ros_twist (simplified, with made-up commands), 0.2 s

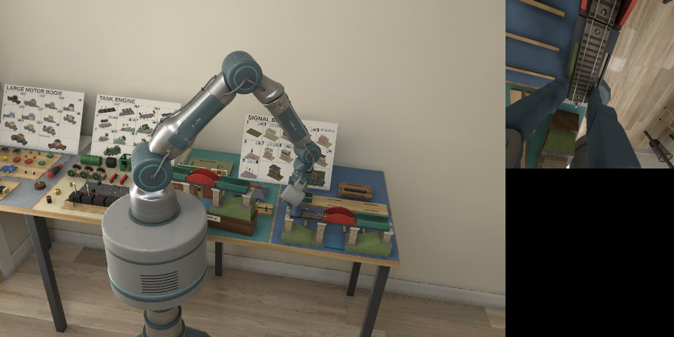R 32 -504 132, -8 9 -99, -92 37 11, 35. Base. Camera -1202 -16 1102, 83 -21 -52, -22 -97 5

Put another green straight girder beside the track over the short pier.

twist: {linear: {x: -0.004, y: 0.003, z: 0.052}, angular: {x: 0.00, y: 0.00, z: 0.00}}
gripper: {position: 0.045}
cmd_vel: {linear: {x: 0.000, y: 0.000}, angular: {z: 0.00}}
